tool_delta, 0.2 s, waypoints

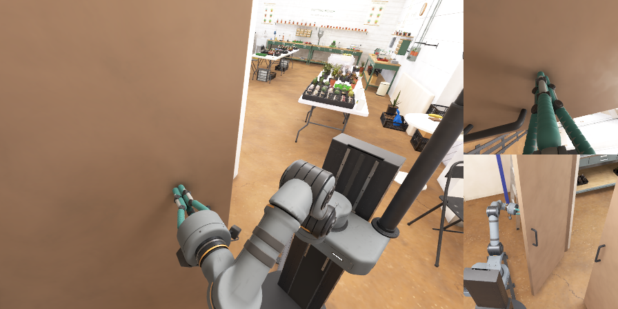R -105 405 455, -48 5 88, -34 -93 -13, 2. Base. Camera 1642, 4 52 85, 100 -8 0

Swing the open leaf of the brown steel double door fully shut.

R487498552499505501499 B500500500
